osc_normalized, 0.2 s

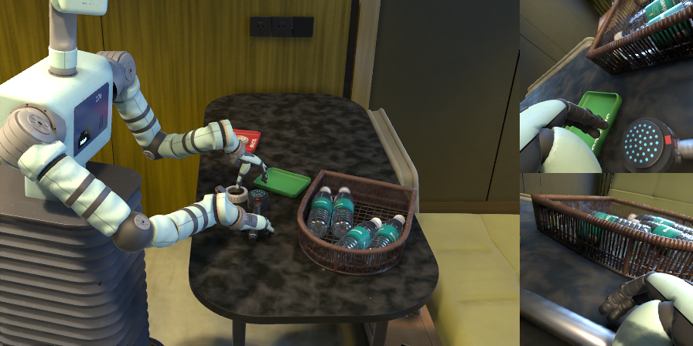R 494 143 17, -11 56 -82, 98 19 0, 43, tips 13 11 104, 18 67 105, 4 67 105. L 440 305 75, 0 -1 -100, -69 -72 0, 81, tips 13 7 104, 18 -86 105, 3 -86 105. Base. Camera 837 -1365 1041, -19 86 -48, 97 23 3

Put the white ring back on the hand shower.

[0.000, 0.000, 0.000, 0.000, 0.000, 0.000, -0.08, 0.000, 0.000, 0.000, 0.000, 0.000, 0.000, 0.000, 0.000, 0.000, -0.169, 0.093, -0.008, 0.009, 0.001, -0.016, -1.00, 0.000, 0.000, 0.000, 0.000, 0.000, 0.000, 0.000, 0.000, 0.000, 0.000, 0.000, 0.000]
